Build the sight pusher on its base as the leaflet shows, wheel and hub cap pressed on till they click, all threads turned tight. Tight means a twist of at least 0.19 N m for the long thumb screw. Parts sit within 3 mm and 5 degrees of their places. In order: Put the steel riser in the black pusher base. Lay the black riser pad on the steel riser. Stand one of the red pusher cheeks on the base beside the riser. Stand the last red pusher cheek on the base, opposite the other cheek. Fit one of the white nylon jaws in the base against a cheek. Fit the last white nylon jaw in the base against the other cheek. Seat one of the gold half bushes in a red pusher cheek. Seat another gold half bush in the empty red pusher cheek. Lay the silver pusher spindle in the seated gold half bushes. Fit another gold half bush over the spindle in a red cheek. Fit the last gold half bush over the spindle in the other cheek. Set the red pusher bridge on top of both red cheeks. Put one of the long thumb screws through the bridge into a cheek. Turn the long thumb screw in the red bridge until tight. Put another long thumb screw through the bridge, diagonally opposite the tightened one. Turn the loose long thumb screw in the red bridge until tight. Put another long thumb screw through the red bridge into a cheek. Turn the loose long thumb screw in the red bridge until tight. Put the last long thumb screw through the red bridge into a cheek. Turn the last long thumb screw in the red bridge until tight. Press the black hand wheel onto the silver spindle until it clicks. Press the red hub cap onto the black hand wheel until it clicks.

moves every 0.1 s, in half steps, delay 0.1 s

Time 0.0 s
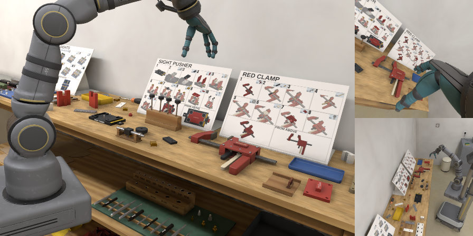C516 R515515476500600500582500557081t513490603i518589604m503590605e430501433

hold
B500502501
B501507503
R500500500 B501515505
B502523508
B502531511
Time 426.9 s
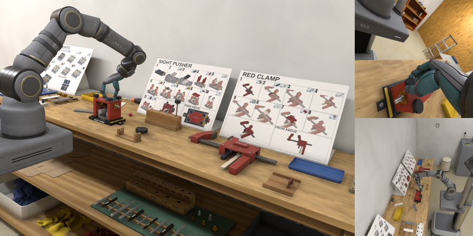C516 R432575567500600500401500510015t512525604i519554605m504553605e405499521

R500500500500624500500
R500498500500620500500
R502498501502604501500
R501498502502582501500
R503500503500550500500
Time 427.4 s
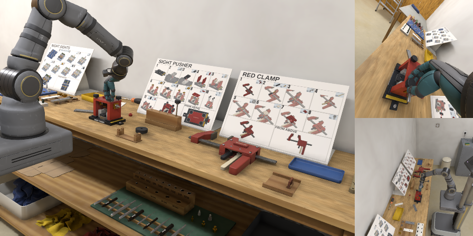C516 R432575567500600500445500584014t506526604i520552605m504554605e396489507

Rt512530486i498487495
hold
Rt515530486m500484492
R506498502
Rt512524491i497490496m500488494
Rt504508498i499497499m499495498
Rt499500500i499500500m499500500
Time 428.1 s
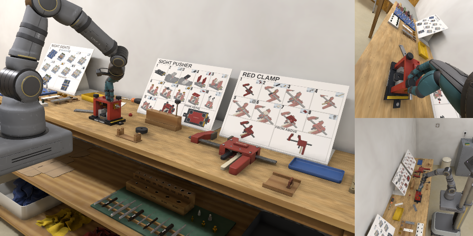C516 R432575567500600500459500591014t505526604i521551605m506555605e393487503

Rt499499500i500501500m499501500
Rt500498500i500502500m499501500
Rt501498500i500502500m500502500
R502500501t502494500i500505500m500505500
Rt505494501i499507500m500505500
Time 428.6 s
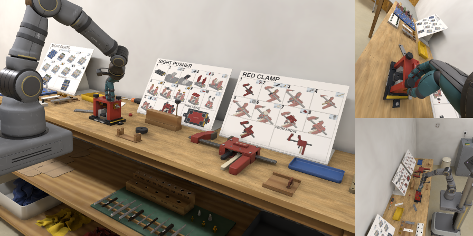C516 R432575567500600500459500591021t505523604i521555605m505557605e393487503

Rt506496501m500503500
Ri499502500
Rt503499500m501502500
Rt502500500
hold
Rt501500500m501503501
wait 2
Rt500499500i500501500m500504501
hold
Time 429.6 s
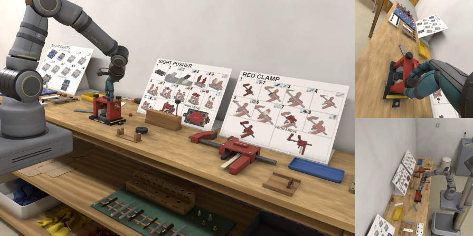C516 R432575567500600500459500591030t512517605i520561605m505560605e394487503

Rm500505501
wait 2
R499498502500498500500m501505501
R499496502500494500500m501506501
R499496502500486500500
R500496500500476500500
R502498501500466500500e511510526
R501498502500460500500
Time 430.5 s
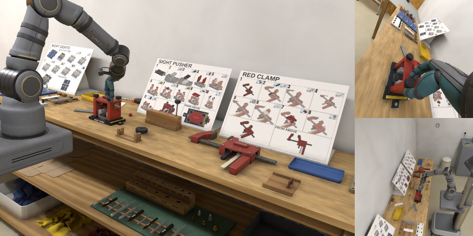C516 R432574567500600500453500588032t512517605i520561605m506562605e394487504

R501500502500456500500m500503501
R500502500500454500500
R502500501500454500500m499500500
R502500499500454500500m499497499
R502500501500456500500m500496499
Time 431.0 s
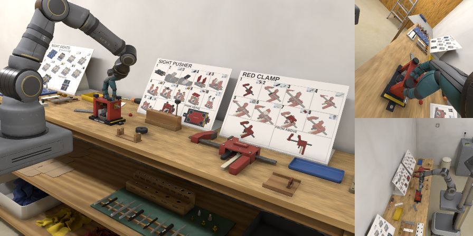C516 R432574567500600501427500568034t512517605i520561605m506566606e398490510

R500500500499456502500
R500500500498456499500
R500500500500456500500
R502500501500456500500
R502500499500456500500
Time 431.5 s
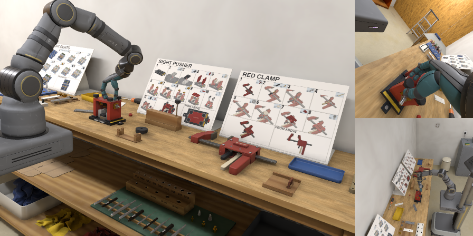C516 R432574567500600501407500536032t512517605i520561605m506562605e402495516

R502500499500454500500
R500500500500454500500
R500498500500454500500
R499500502500456500500
R500500500500456500500
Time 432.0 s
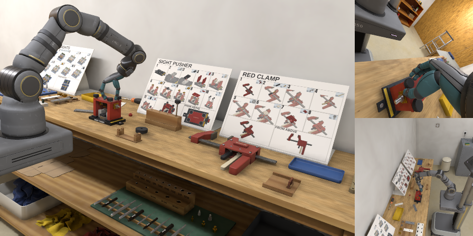C516 R432574567500600501400500505032t512517605i520561605m506562605e405498520

R502500501500456500500e500518523
R502500501498460499500
R500502500498464499500
R500504500500474500500
R501504498500484500500
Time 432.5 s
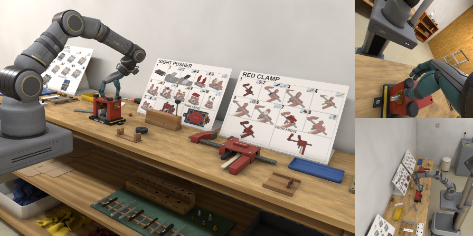C516 R432574567500600500404500473032t512517605i520561605m506562605e405502525

hold
hold
hold
Rt501503500i500497500m500497500
Rt501505500i500495500m500495500
Rt500505500i500495500
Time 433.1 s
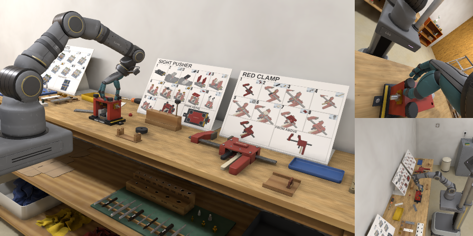C516 R432575567500600500406500466031t512517605i520561605m506561605e405503525

Rt500505500i500495500m500495500
Rt500505500i500495500m500495500
Rt500502500i500495500m500495500
Ri500499500m500499500
Rt501513496i499495498m499495497
R502500501t503525491i498489496m499490495
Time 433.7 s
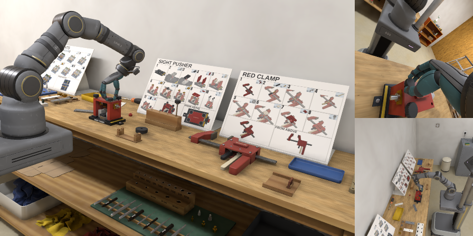C516 R432575567500600500406500466020t513522605i521554606m506555606e405503525

Rt504531486i497485494m499486493
hold
Ri497484494m499485494
Rt503529487
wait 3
R500498500500510500500
R500498500500522500500
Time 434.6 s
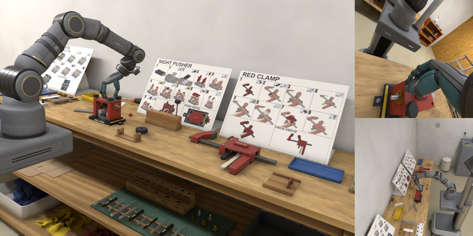C516 R432575567500600500406500466015t513525604i520553605m504553605e405503525

R500498500500532500500
R500498500500534500500
R499498502502534501500
R499498502502532501500
R499498502500532500500
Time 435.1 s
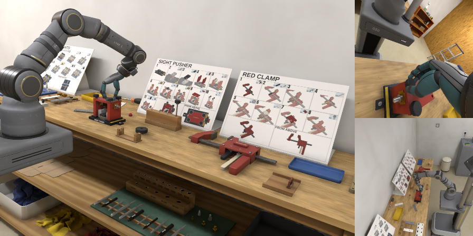C516 R432575567500600500401500488015t510525604i520552605m504554605e405501523

R499498504500532500500
R499498504500522500500
hold
Rt510529487i497487495m501484492
hold
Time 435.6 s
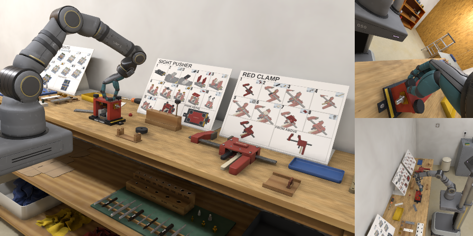C516 R432575567500600500400500504014t507526604i521551605m505554605e405499521

R501498504
R501498504500504500500
R501498502500514500500t511529486i497486494
R501498502501524498500
R501498502501532498500
R501498502500534500500
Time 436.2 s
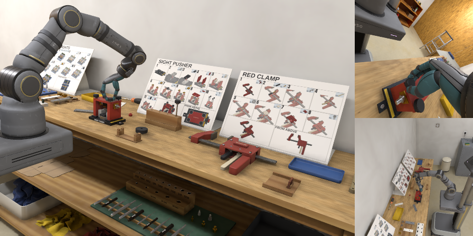C516 R432575567500600500401500511015t508525604i521552605m507554605e404498520

R501498502500536500500t513530486
R501498502500534500500
R501498502501524498500
Rt515530486
hold
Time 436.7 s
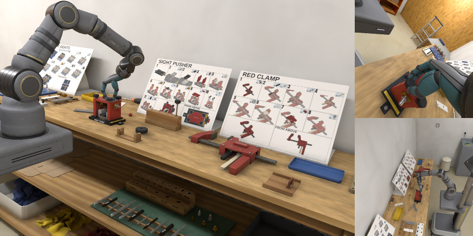C516 R432575567500600500406500534015t507526603i521551605m507554605e403495517

hold
R502498501500512500500t517530486i496486494m497483492
R502498501500524500500
R502498501500534500500
R502498501502534501500
